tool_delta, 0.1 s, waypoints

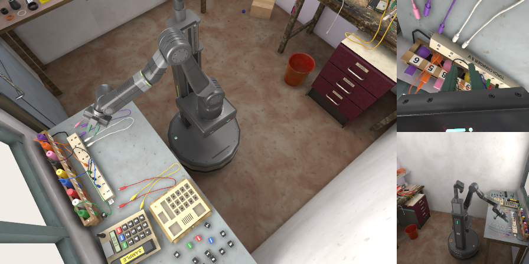R -523 1050 482, -51 76 -40, 85 40 -33, 21. Base. Camera 1155, -2 91 41, 100 2 0

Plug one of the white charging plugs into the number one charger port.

R524507546499505569500 B500500500
